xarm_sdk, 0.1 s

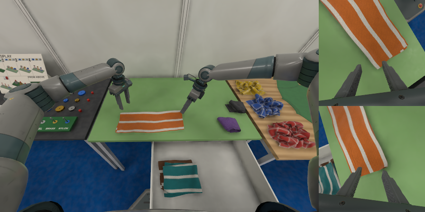R 619 -157 900, -4 29 -96, 88 -45 -17, 57. L 654 226 898, -8 2 -100, -88 46 8, 58. Base. Head 0 48. Camera 136 0 1465, 67 0 -75, 0 -100 0
right.set_servo_cartesian([619.0, -156.8, 900.4, -169.6, -13.6, 60.4])
right.set_gripper_position(380)
left.set_servo_cartesian([654.0, 226.2, 898.0, 175.2, -1.0, -117.4])
left.set_gripper_position(384)
base.move(0.0, 0.0, 0.0)
head.move(0.1, 48.0)

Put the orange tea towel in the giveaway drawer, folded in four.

right.set_servo_cartesian([600.8, -136.8, 898.7, -171.9, -8.5, 51.3])
right.set_gripper_position(400)
left.set_servo_cartesian([653.8, 205.2, 897.0, 177.0, -1.1, -127.0])
left.set_gripper_position(404)
base.move(-0.2, -0.2, 0.0)
